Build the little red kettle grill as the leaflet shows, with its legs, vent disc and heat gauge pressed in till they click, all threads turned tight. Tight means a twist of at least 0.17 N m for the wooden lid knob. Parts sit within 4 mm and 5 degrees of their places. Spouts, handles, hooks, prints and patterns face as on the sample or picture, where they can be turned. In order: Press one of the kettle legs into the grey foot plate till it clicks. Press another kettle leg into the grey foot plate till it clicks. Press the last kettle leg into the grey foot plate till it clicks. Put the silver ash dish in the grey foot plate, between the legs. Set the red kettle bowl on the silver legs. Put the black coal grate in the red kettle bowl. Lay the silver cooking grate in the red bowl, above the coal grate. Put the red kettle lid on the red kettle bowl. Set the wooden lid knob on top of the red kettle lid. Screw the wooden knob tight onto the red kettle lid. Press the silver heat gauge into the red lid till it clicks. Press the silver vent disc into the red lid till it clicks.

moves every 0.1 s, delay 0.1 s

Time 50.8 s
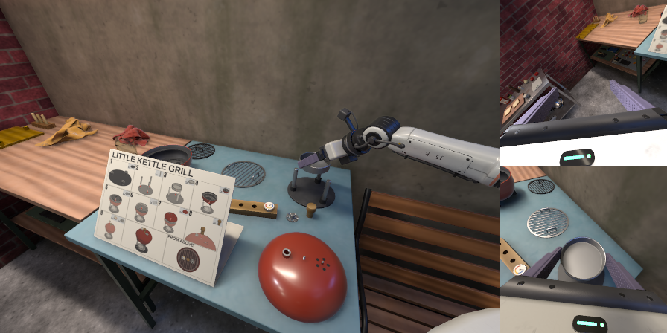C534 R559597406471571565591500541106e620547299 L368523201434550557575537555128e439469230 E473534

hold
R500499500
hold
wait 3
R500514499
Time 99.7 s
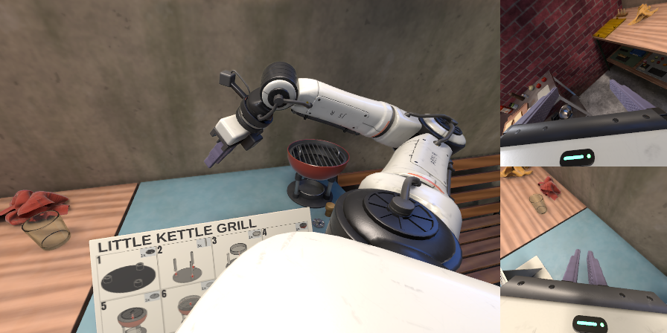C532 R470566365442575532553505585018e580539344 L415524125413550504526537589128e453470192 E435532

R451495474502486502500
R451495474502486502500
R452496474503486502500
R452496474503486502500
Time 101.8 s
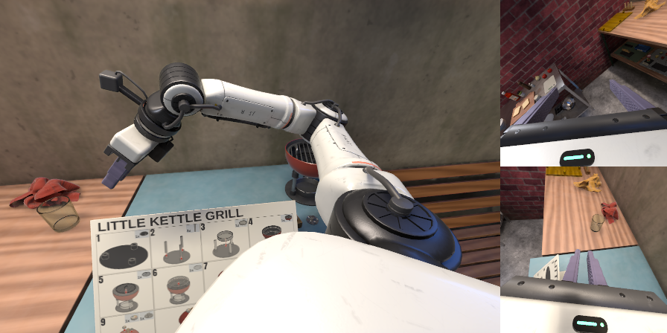C532 R427563341430571510514500599018e542539360 L415524125413550504526537589128e457470189 E435532

B438498536
R500500500 B439498535
B442498534
B448499531
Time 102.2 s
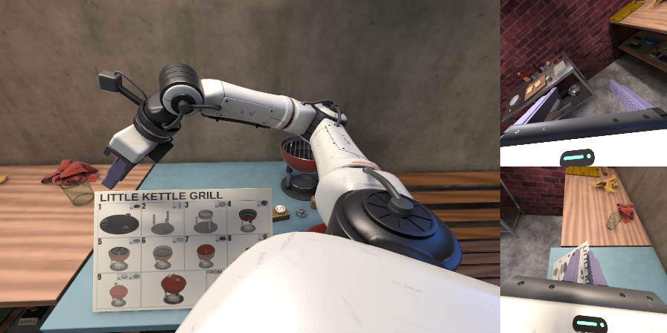C532 R427563341430570510514500599018e541539360 L415524125413550504526537589128e457470189 E435532

B456499526
B466499520
R499501502 B477499513
L498501502 B489500506
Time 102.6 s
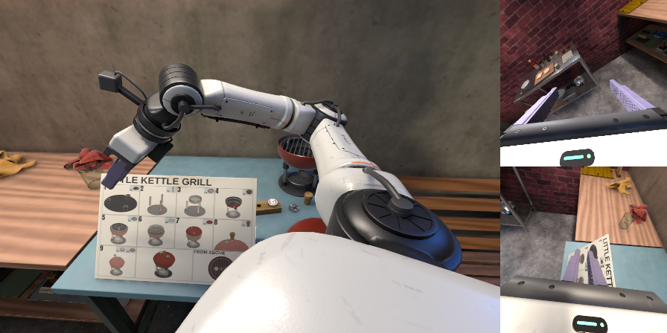C532 R427563341430570510514500599018e540539362 L415524125413549504526537589128e453470192 E435532

R499501501 B498500498
B501500488
B501500477
R502500501 L501499501 B500500467
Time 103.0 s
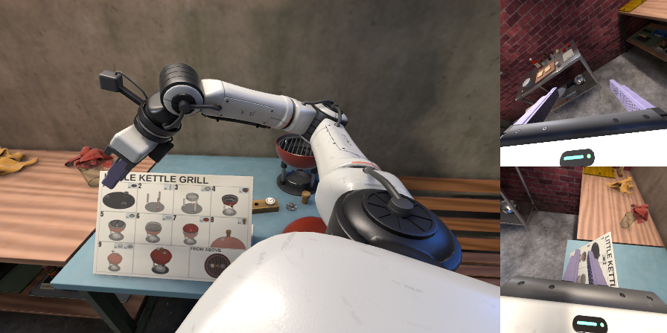C532 R427563341430570510514500599018e541539361 L415524125413550504526537589128e454470192 E435532

L500499501 B499500458
B499500449
B500500441
R501500501 L500500500 B500500434
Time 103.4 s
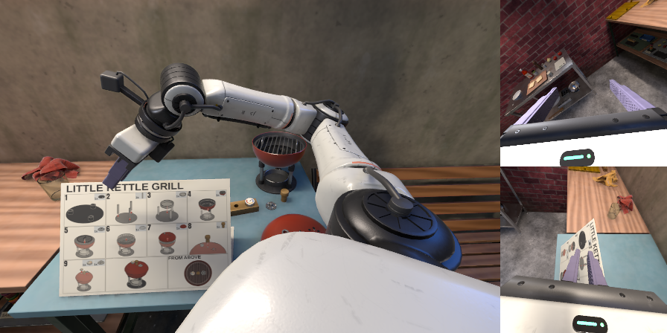C532 R427563342430570510514500599018e544539361 L415524126413550504526537589128e452470194 E435532

B500500429
B500500426
L500500500 B500500424
B500500423
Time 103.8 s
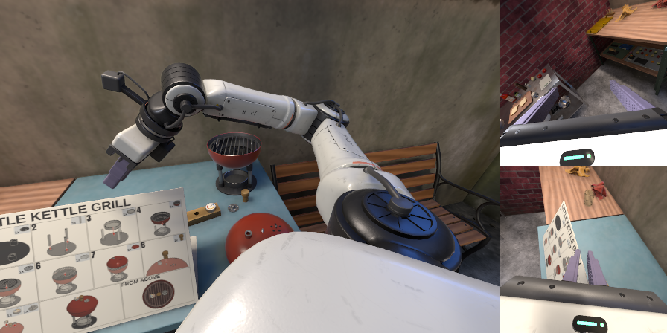C532 R427563342430570510514500599018e541539361 L415524126413550504526537589128e453470192 E435532

B500500423
B500500425
B500500429
B500500434
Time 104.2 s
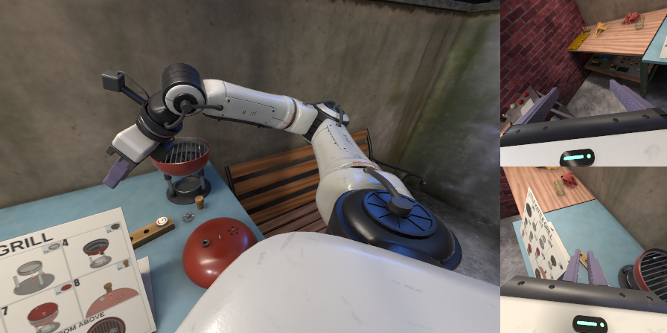C532 R427563342430570510514500599018e545539360 L415524126413550504526537589128e452470194 E435532

B500500441
B500500448
B500500456
R499500499 B500500466
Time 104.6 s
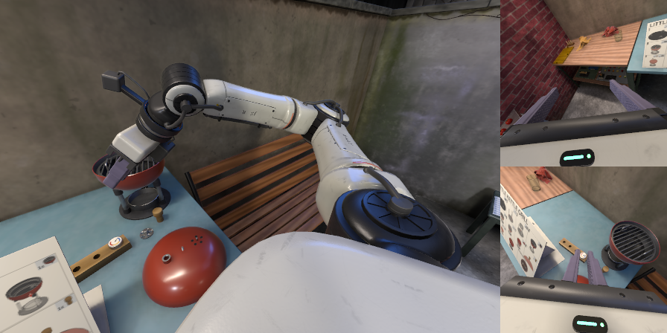C532 R427563342430570510514500599018e543539361 L415524126413550504526537589128e452470193 E435532

L501500499 B500500476
B500500486
R499499499 L501500499
hold
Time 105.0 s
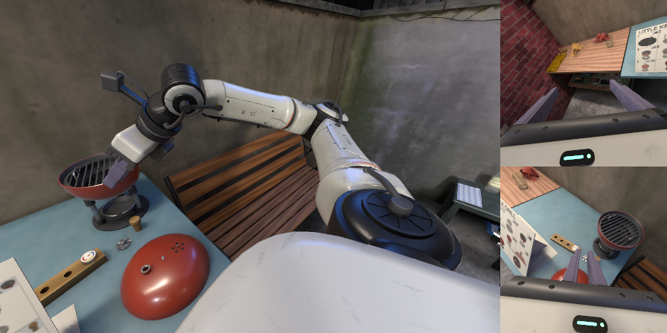C532 R427563342430570510514500599018e541539361 L415524125413550504526537589128e453470192 E435532

hold
hold
hold
R507513497500497499506
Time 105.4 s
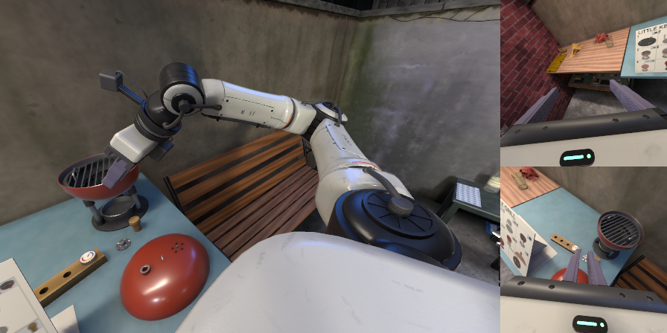C532 R427563342430570510514500599018e541539361 L415524125413550504526537589128e453470192 E435532

R515527494500494498500
R521538492500492497500
R524545490500490497500
R526548489500489497500
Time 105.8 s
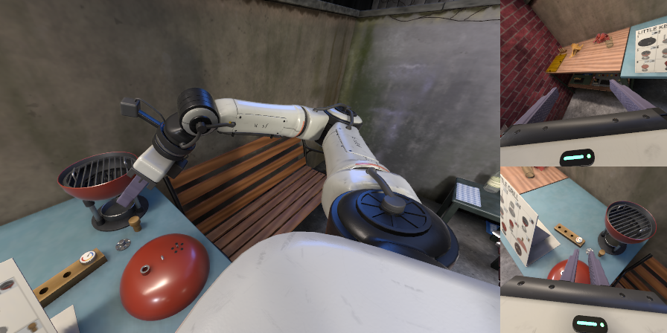C532 R435578338432573502502499600024e552541359 L415524125413550504526537589128e453470192 E435532

R527547490500489496500
R526546490500490496500
R523543491500491497500
R518533492500493497500
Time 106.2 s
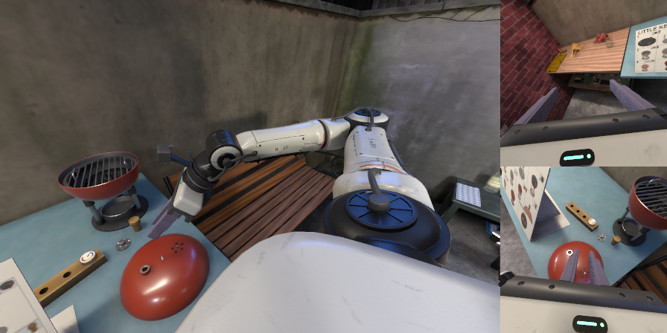C532 R446599334436576492486499599024e563540355 L415524125413550504526537589128e453470192 E435532

R513522495500495498500
R506511498
R502504500
hold
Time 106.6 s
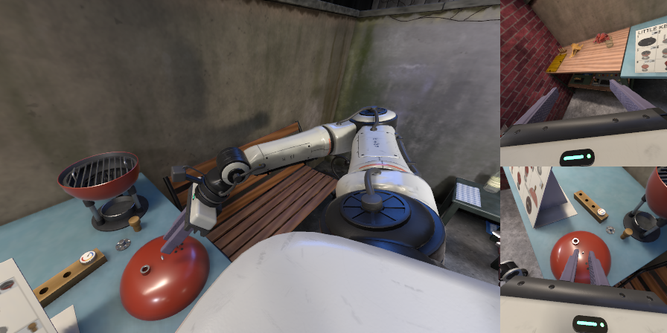C532 R450605332437577489482500598024e565540354 L415524125413550504526537589128e453470192 E435532

hold
E502500
E518504
E548510
E581517
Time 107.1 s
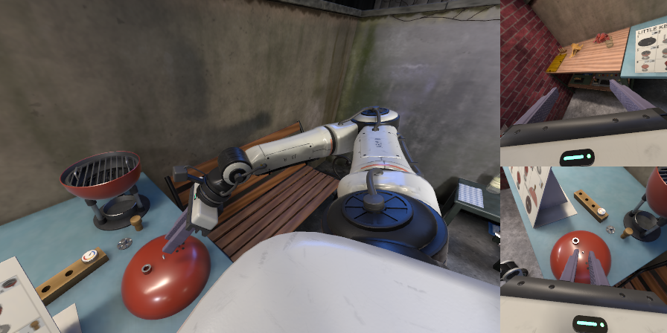C532 R454605334437577491486500599024e569540351 L411524129414550508529537588128e451470194 E437532

E605522
E612524
E600521
E570515
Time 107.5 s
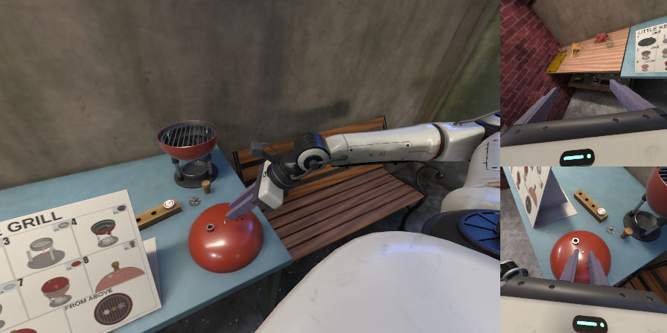C537 R501603345439577519529500596024e613538312 L376522177425550544564537568128e440468219 E462538

hold
hold
hold
hold
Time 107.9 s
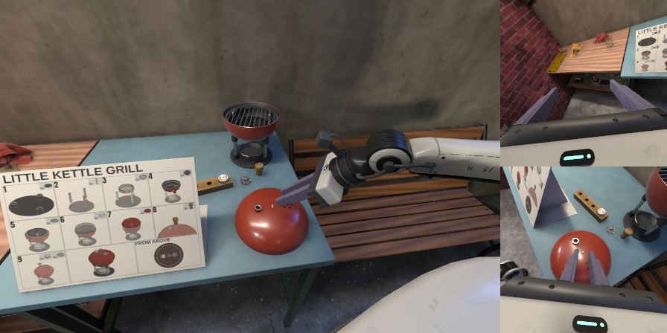C540 R522602343444577529546500589024e626537291 L368522201434550556575537555128e438467230 E473540

hold
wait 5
R494508503
R489517505
R489518505
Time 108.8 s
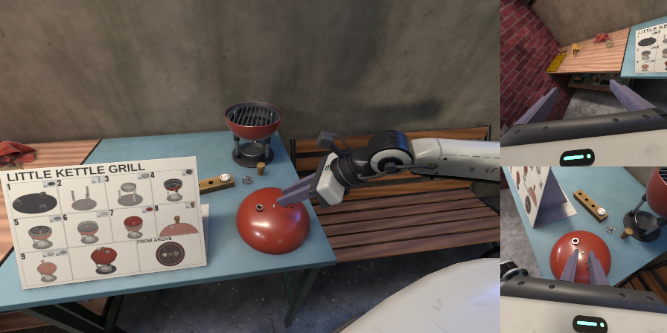C540 R520605344444577529546500589024e624539294 L368522201434550557575537555128e438467231 E473540

R491515505
R492513504
R493511504
R496507503
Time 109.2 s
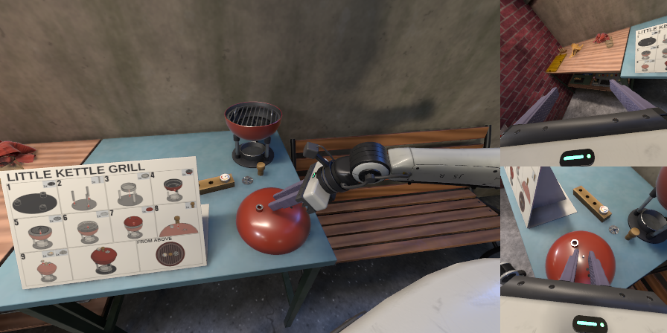C540 R517611346444577529546500589024e622541298 L368522201434550557575537555128e438467230 E473540

hold
hold
R500500500500500500476
hold
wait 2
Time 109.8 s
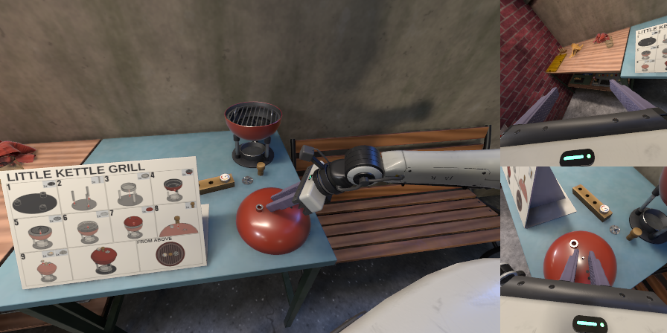C540 R516613347444577529546500589024e621542299 L368522201434550557575537555128e438467230 E473540

hold
hold
hold
hold
R499485504
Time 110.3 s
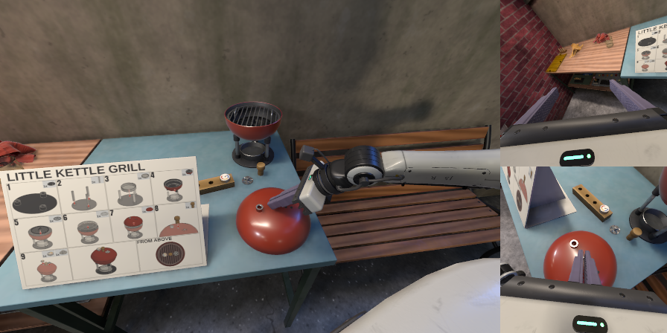C540 R516613347444577529546500589004e621542299 L368522201434550557575537555128e438467230 E473540

R498469509500501500500
R496454517501502501500
R496449521501502501500
R496447523501502501500
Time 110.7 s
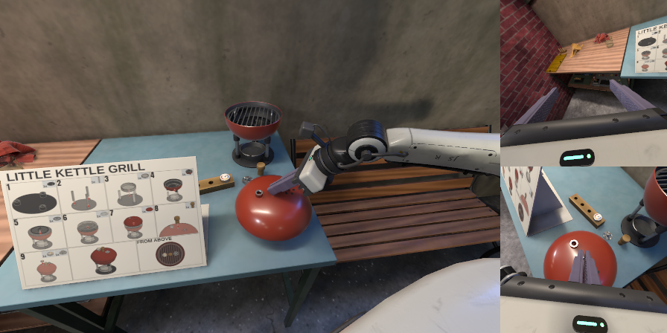C540 R515599352445578530548500588004e620541300 L368522201434550557575537555128e438467230 E473540

R495449523501503501500
R495450523502503501500e489493515
R496450523501503501500e487491515 Le499497499
R496451524501503501500e485491517 Le500500500
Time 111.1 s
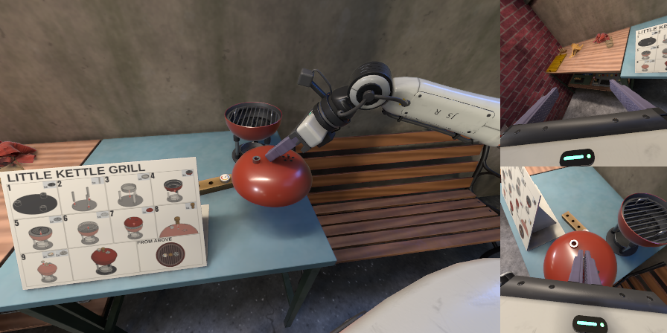C540 R513578362446578532551500586005e616540306 L368522201434550556575537555128e438468230 E473540

R495454526501504501500e482492518
R494460533501504501500e478491520
R493469540501505501500
R492481547502506501500
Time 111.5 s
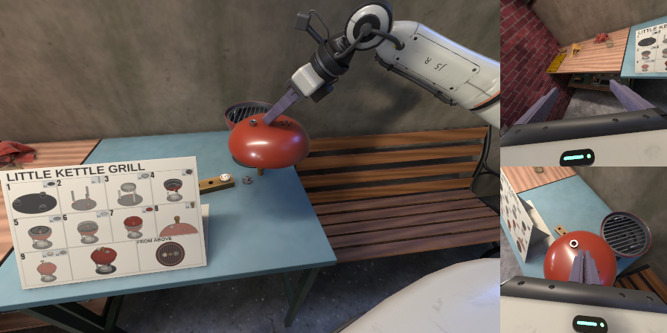C540 R510558378448578535556501583005e604534317 L368521201434550557575537555128e439467230 E473540

R492489551502506501500
R492493552501506500500
R491494553501507500500
R491495552501507501500
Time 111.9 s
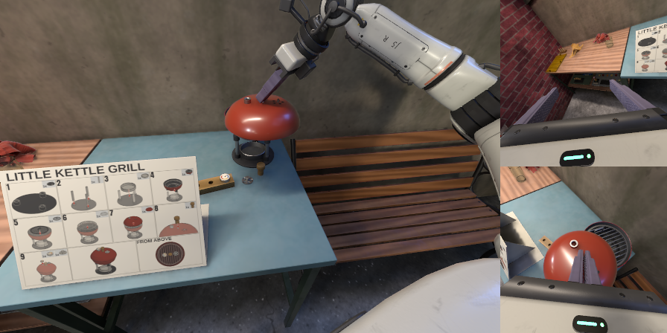C540 R506554401452578540564501577005e589532326 L368521201434550557575537555128e439467230 E473540

R492496552502507501500
R492497550502507500500
R492499547502506500500
R494505537502505500500
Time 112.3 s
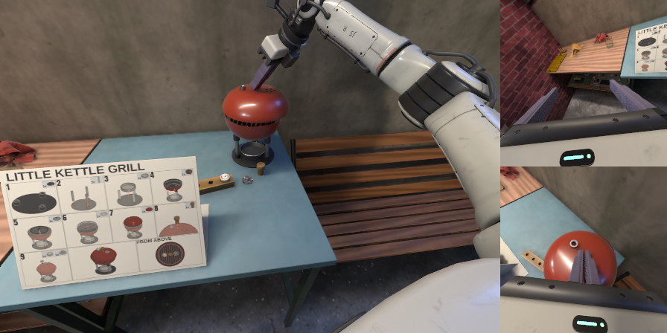C540 R503554422455578544571501571005e569528332 L368521201434550556575537555128e439467230 E473540

R497512526501504500500
R499509514
hold
hold
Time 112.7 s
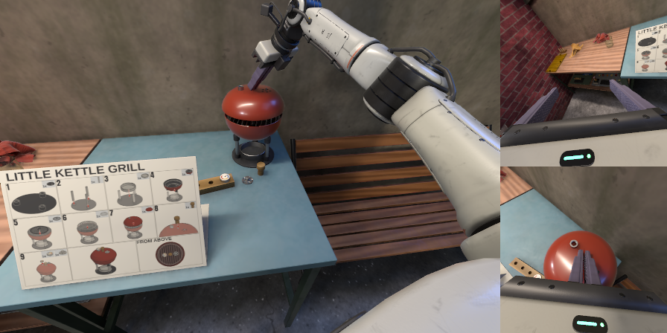C540 R502558430457578546573500568005e560528333 L368521201434550556575537555128e439467230 E473540

R500498499501500500500
hold
hold
hold
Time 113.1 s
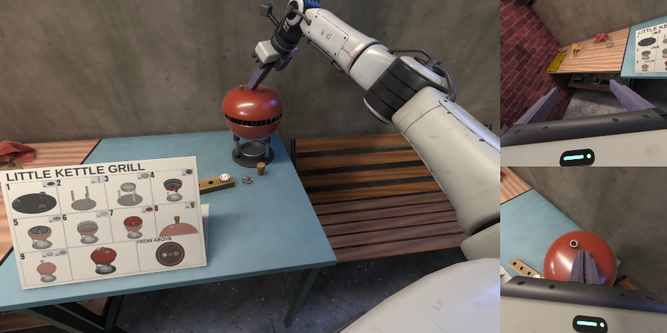C540 R501558430457577546573500568005e560528333 L368521201434550556575537555128e439467230 E473540

hold
R501497499
R501497498
hold
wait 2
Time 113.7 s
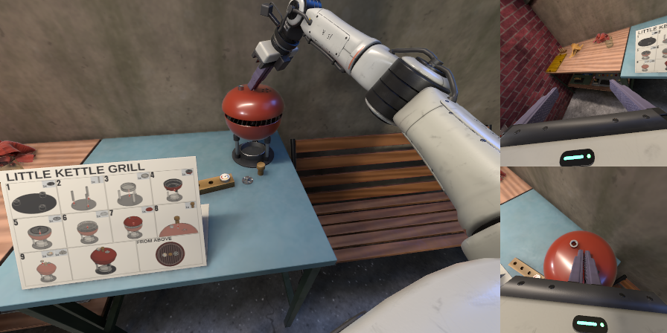C540 R502558429457577546573500568005e561528333 L368521201434550556575537555128e439467230 E473540

hold
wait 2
R501504500501501501500
R501510500501502501500
R502512500500502500500
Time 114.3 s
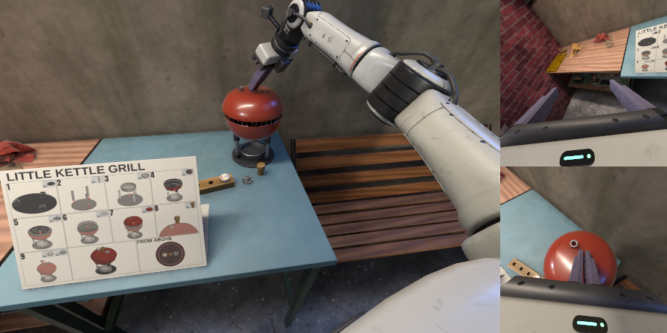C540 R502560430457577547574500567005e562529333 L368522201434550557575537555128e439467230 E473540

R501509499
R500509499
R500508499
R500504499
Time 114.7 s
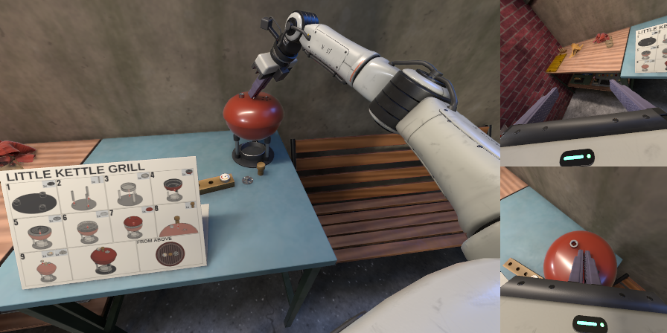C540 R502566430458577548575500566005e564533333 L368521201434550557575537555128e439467230 E473540

hold
hold
hold
R500499500500500500514
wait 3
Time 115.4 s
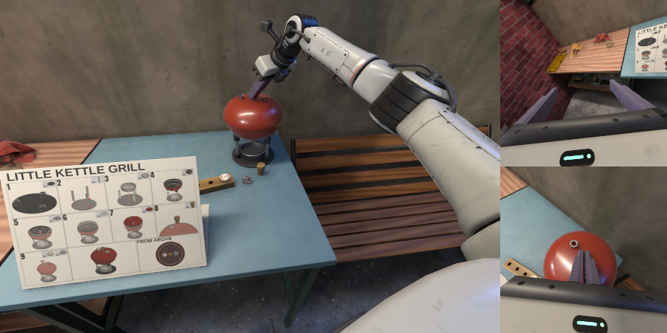C540 R502566430457577548575500567007e564533333 L368522201434550557575537555128e439467230 E473540

hold
hold
hold
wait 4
R500501501
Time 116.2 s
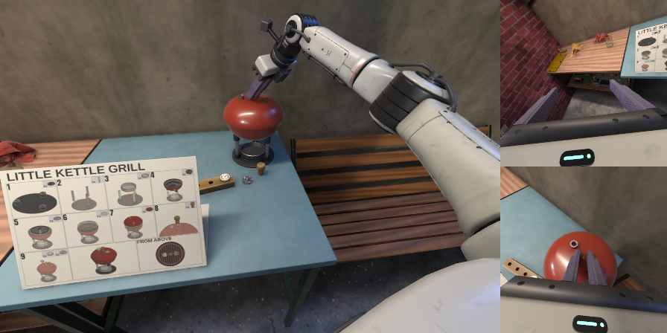C540 R502566430458577548575500567019e564533333 L368522201434550557575537555128e439467230 E473540

hold
hold
hold
R501487498 L490494497498496503500
R503474495500500500529 L478488493496492506500
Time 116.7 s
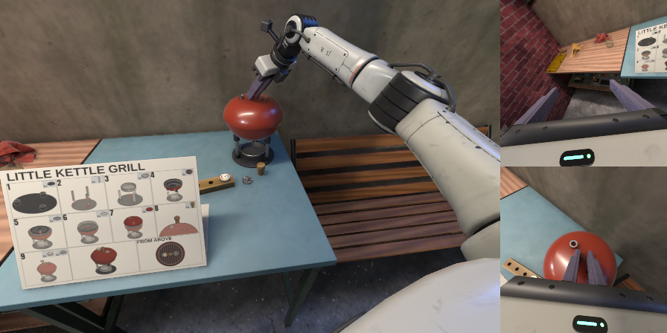C540 R502566430458577548575500567019e564532333 L367521201433550556574537555128e438468232 E473540

R505473483500503500500 L470484491494489508500
R508481470500507500500 L466481490493487509500
R511495462500510500500 L467478489493487510500
R512507458500511500500 L469476489494487511500
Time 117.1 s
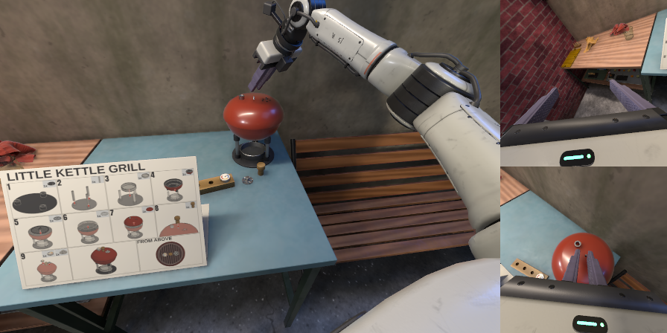C540 R505556421461577551579499561025e578531330 L353514197419545539559551563128e436473241 E473540

R511517456499510500500e540507486 L471475489494487512500
R511524458499510501500e533506487 L472473489494487512500
R510531461499509501500 L474472488494488512500
R509536465499508500500 L477471488494488513500
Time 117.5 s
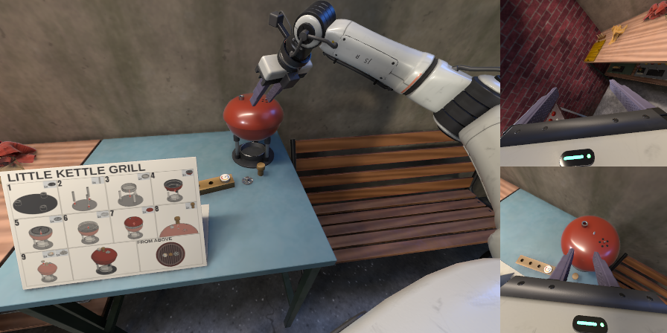C540 R510564402469576557588500547048e593535324 L341503192407532518536565567128e434479249 E473540

R507541473499506500500 L479470488494488513500
R505546481499504500500 L482470489494488513500e497517515
R502549489499503500500 L485469488495488513500
R501550496e502513498 L488468488495488514500
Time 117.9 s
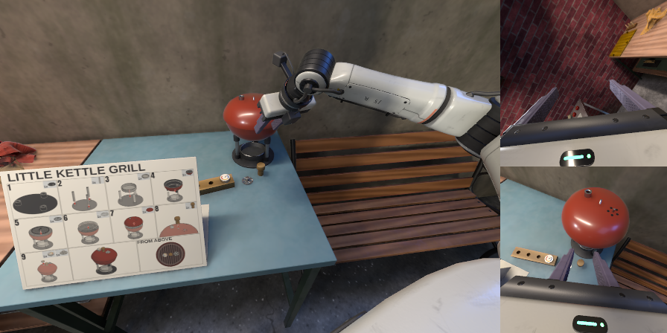C540 R512583391474576559592500540048e598541321 L332489187401514498510576564128e432486256 E473540

R500549498e500512499 L491469488494488514500
R500546499e500513499 L494469488495488513500
R500537500e498512500 L497469488495488513500
R500526500e499507500 L500470488495488513500
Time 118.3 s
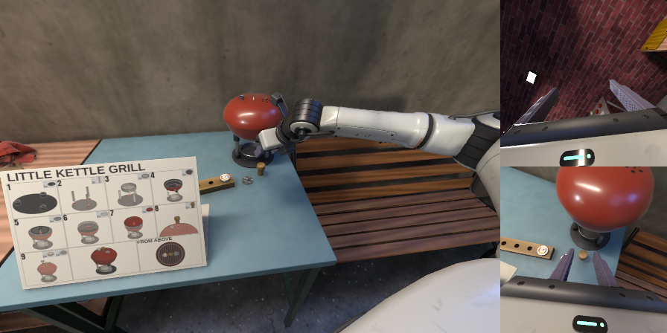C540 R513604391475576559592500539048e598546321 L328475181402493480483580558128e427495261 E473540

R499514499 L501476491496490511500
L502482494497493508500
R500500500 L502490496
L501497499500499501500
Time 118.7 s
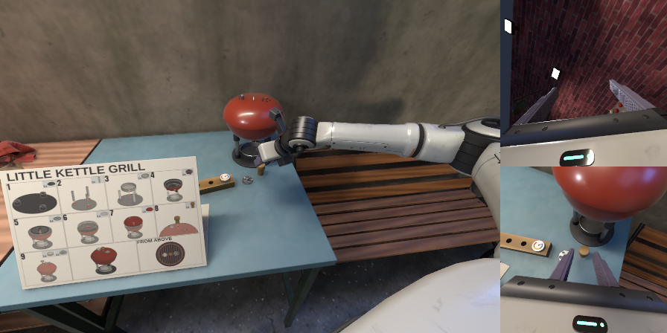C540 R512609391475576559592500539048e598547321 L329465178408478468464579550128e423500264 E473540

hold
hold
hold
hold
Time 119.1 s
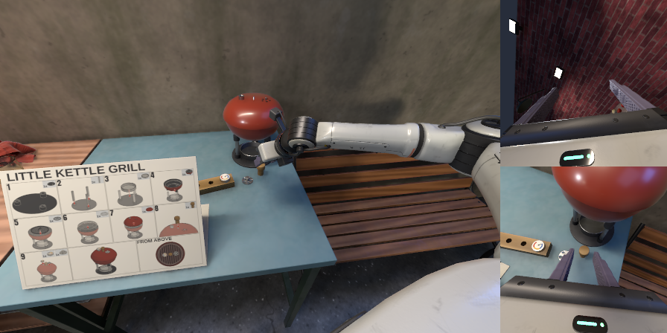C540 R512609391475576559592500539048e598547321 L329465178408478468464579550128e424501264 E473540

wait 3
R498509507
R497517513
R496518513
R495515511
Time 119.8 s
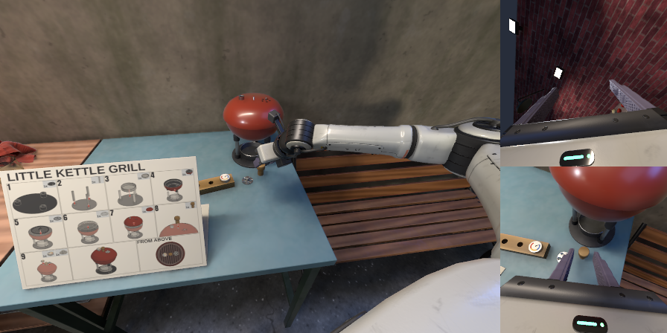C540 R512613394475577559592500539048e596549322 L329465178408478468464579550128e424501264 E473540

R496514510
R496512509
R498507506
hold
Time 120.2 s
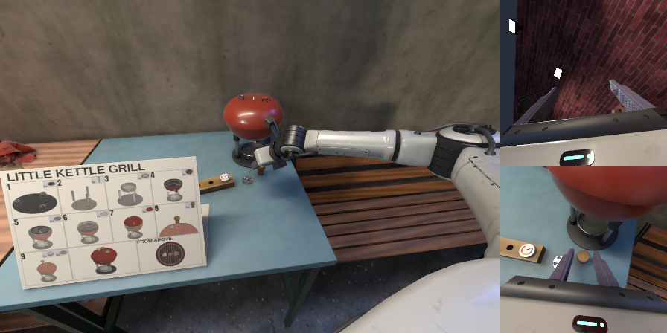C540 R509619398475577559592500539048e591552324 L329465178408478468464579550128e424501264 E473540

hold
R500499500500500500460
R500500500500500500460
R500500500500500500460
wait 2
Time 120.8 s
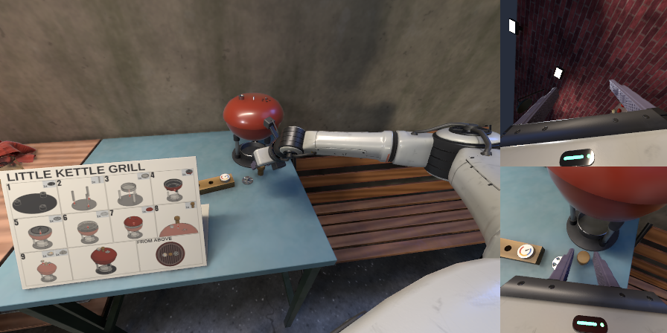C540 R510619399475576559592500539048e591552324 L329465178408478468464579550128e424501264 E473540

R500500500500500500460
R500500500500500500490
R500500500500500500490
R500500500500500500490
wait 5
R502489492 L503491497498497504500
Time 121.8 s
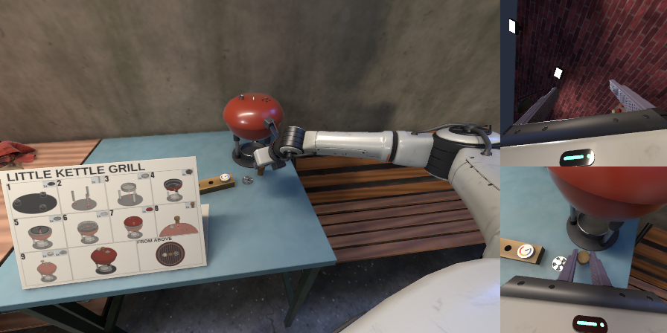C540 R510619399475577559592500539029e591552324 L329465178408478468464579550128e424501264 E473540

R504478484 L506481494497493508500
R504471481 L510475492496490511500
R504469481 L514472492495488513500
R503467484 L517471493495488513500
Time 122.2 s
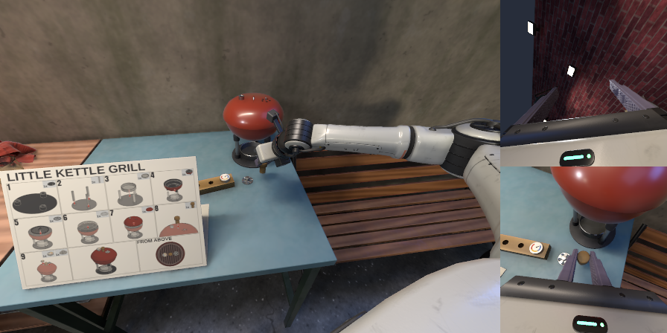C540 R511608391474576559592500539029e597548321 L333455175418462457446575539128e418509266 E473540

R502465488 L520471495496488513500
R502461493e503486499 L523471497495488513500
R501460498e502484500 L525473498495488514500
R500459500 L527474500495488514500
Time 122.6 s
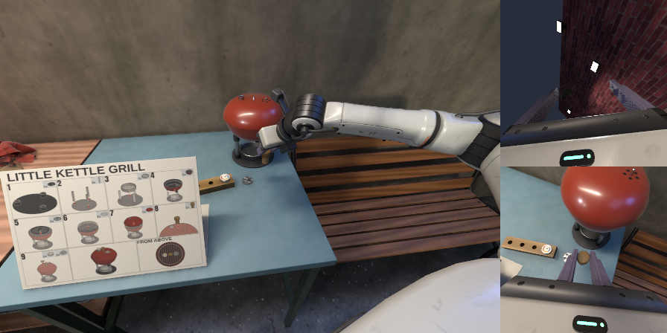C540 R512591387474576559592500539029e599542320 L343442173436444447426564522128e411521267 E473540

R500459500 L529475502495488513500
R500459500 L532477504495488513500
R500459500 L534479506495487513500
R500459500 L536480508496487513500
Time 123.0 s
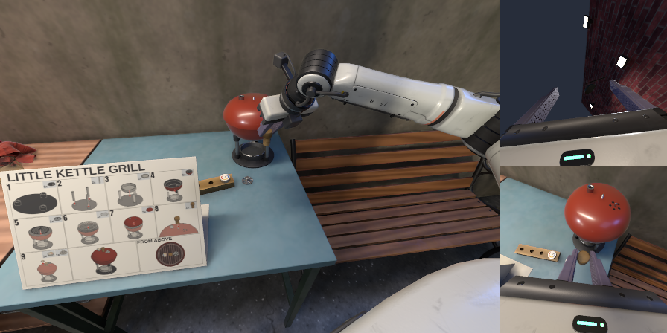C540 R512573387474577559592500539029e598537321 L357432175459430442413549502128e404531264 E473540

R500459500 L537482510496487513500
R500460500 L539484512496487513500
R500461501e492484503 L539486514496487512500
R500469501e493485502 L540489517496487512500
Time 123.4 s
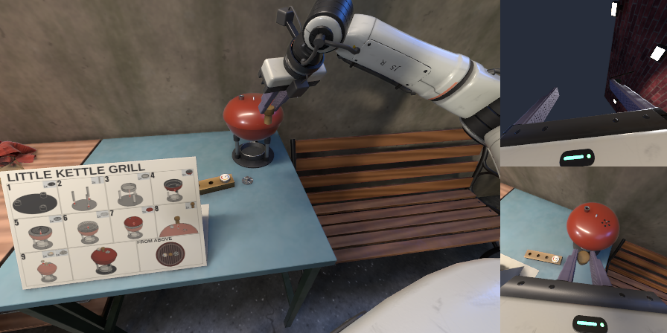C540 R512555387474577559592500539029e595530323 L374425180485421441407531482128e400539261 E473540

R500478500 L541491519496486512500
R500489500 L542493520496486512500
L542495522496486512500
R500500500 L542498524497486512500
